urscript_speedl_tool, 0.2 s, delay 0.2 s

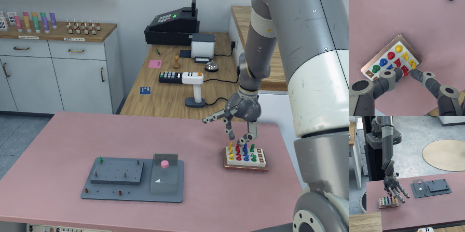R 225 598 785, -5 100 5, -66 -7 75, 15, tips 0 -20 176, 30 124 157, 0 18 178, -30 124 158. Base. Camera 697, 1 55 84, 100 -1 0

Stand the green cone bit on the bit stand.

speedl(in_tool([0.188, 0.140, 0.009, 0.00, 0.00, -0.15]), a=5)
rq_move(229)
set_thumb([0.000, 0.000, 0.000])
set_index([0.000, 0.000, 0.000])
set_middle([0.000, 0.000, 0.000])
set_ring([0.000, 0.007, -0.003])
set_base([0.000, 0.000, 0.00])
